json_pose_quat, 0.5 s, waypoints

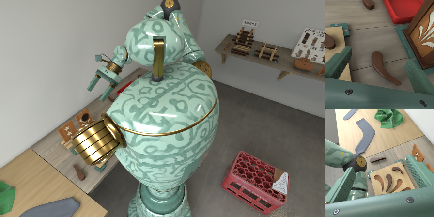R 352 86 1160, -2 82 -58, 100 2 0, 90. L 374 -133 872, 80 -18 -58, -23 -97 -1, 94. Base. Camera -262 324 1667, 47 -53 -71, -73 -69 3
{"right": {"position": [0.352, 0.086, 1.160], "rotation": [0.329, -0.621, -0.635, -0.320], "gripper": 0.090}, "left": {"position": [0.374, -0.133, 0.872], "rotation": [0.050, 0.882, -0.104, 0.457], "gripper": 0.094}, "base": [0.000, 0.000, 0.000]}

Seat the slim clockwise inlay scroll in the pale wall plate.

{"left": {"position": [0.407, -0.140, 0.831], "rotation": [0.045, 0.882, -0.092, 0.459], "gripper": 0.050}}
